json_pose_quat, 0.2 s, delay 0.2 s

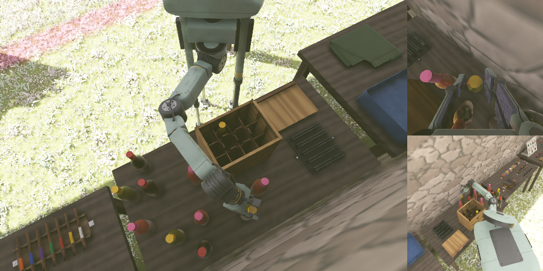R 876 214 1006, 14 54 -83, 96 -27 0, 39. Base. Camera 960 98 1860, -38 -10 -92, -12 99 -6
{"arm": {"position": [0.876, 0.214, 1.006], "rotation": [0.178, -0.761, -0.579, -0.230], "gripper": 0.039}, "base": [0.000, 0.000, 0.000]}

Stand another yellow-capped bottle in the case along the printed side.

{"arm": {"position": [0.875, 0.214, 0.972], "gripper": 0.042}}
